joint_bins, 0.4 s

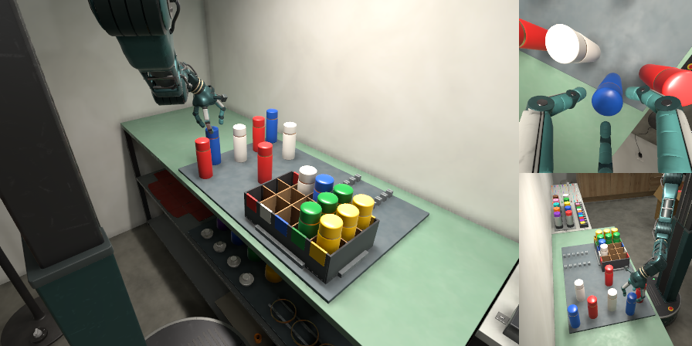R joints -61 47 46 -47 -74 -108, 449 459 185, 17 -2 -99, -98 8 -17, 69, tips 0 -42 153, 37 21 153, -37 22 153. Torso joints 755. Base. Camera -94 -522 632, 54 66 -52, 78 -63 0

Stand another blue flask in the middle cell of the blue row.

128 131 105 123 142 144 91 128 134 128 124 126 128 132 126 128 128 128 128 128
